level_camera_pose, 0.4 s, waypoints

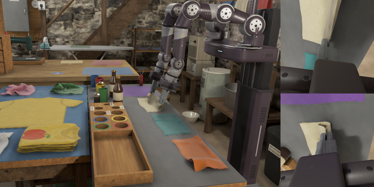R 89 438 1556, -30 95 -12, 93 32 20, 2. L 131 436 1359, -32 95 -1, 93 32 19, 2. Base. Camera 486, 1 28 96, 100 -3 0
R522609639470595488593532520002 L533609590468595499593532519002 B500500500

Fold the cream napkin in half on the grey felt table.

R527613640461591486589541519001 L538613591460591497590540518001
